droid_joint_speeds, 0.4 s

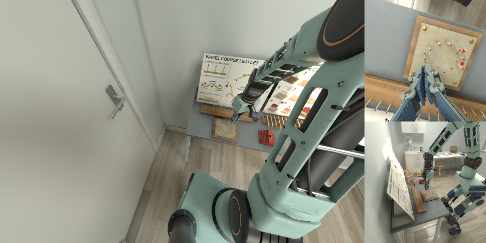R joints -18 25 -6 117 4 38 -37, 448 90 76, 0 0 -100, -71 70 0, 1. Torso joints 325. Camera -19 168 648, 48 26 -84, 47 -88 0

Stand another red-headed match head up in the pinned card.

[0.00, 0.02, 0.00, 0.01, 0.00, -0.03, 0.00, 1.00, 0.000]
